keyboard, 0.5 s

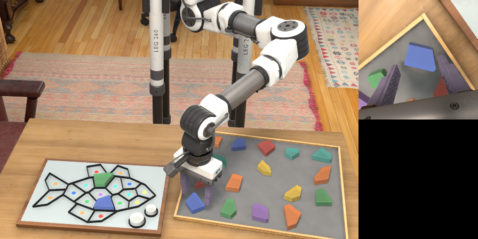R 44 897 891, 0 100 0, -82 0 58, 58. Base. Camera 946, 0 60 80, 100 0 0

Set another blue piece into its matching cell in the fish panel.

> f20
